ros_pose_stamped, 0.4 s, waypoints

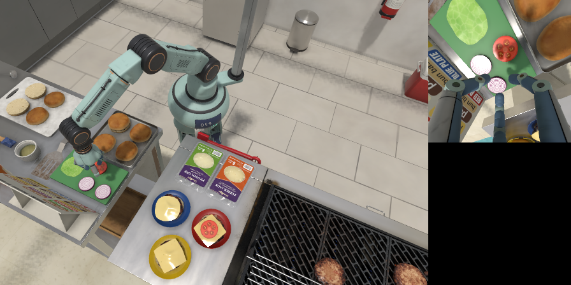R 268 -558 106, -1 -6 -100, 32 95 -6, 38, tips 0 -27 147, 23 13 147, -23 13 147. Base. Camera 901 -339 1121, -49 23 -84, 35 93 5
pose: {position: {x: 0.2684, y: -0.5585, z: 0.1057}, orientation: {x: 0.163, y: 0.986, z: -0.029, w: 0.002}}
gripper: {position: 0.0377}
thumb: {thumb_x: 0.0000, thumb_y: -0.0273, thumb_z: 0.1468}
index: {index_x: 0.0230, index_y: 0.0135, index_z: 0.1467}
middle: {middle_x: -0.0230, middle_y: 0.0134, middle_z: 0.1467}
base: {forward: 0.0000, left: 0.0000, turn_left: 0.000}

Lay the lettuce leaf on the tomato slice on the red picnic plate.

pose: {position: {x: 0.1713, y: -0.6648, z: 0.1024}, orientation: {x: 0.256, y: 0.967, z: -0.003, w: -0.004}}
gripper: {position: 0.0380}
index: {index_x: 0.0231, index_y: 0.0139, index_z: 0.1469}
middle: {middle_x: -0.0232, middle_y: 0.0139, middle_z: 0.1469}
base: {forward: 0.0001, left: 0.0001, turn_left: 0.000}
